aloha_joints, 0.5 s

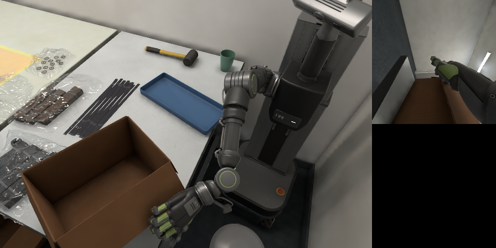R joints 125 6 25 65 64 51 -116, 724 -184 109, 33 -71 -62, 92 9 39, 0, tips 62 87 74, 26 81 95, 5 85 100, -15 79 95, -35 70 82. Torso joints 554. Camera 905 -10 797, -57 -33 -75, -52 85 2
[2.176, 0.099, 0.435, 1.129, 1.123, 0.893, -2.018, 0.00, 0.062, 0.087, 0.074, 0.026, 0.081, 0.095, 0.005, 0.085, 0.100, -0.015, 0.079, 0.095, -0.035, 0.070, 0.082, 0.554]

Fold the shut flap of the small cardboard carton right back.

[2.149, 0.135, 0.369, 1.194, 1.061, 0.871, -1.990, 0.00, 0.062, 0.087, 0.074, 0.025, 0.082, 0.095, 0.005, 0.085, 0.100, -0.015, 0.080, 0.095, -0.035, 0.070, 0.083, 0.554]
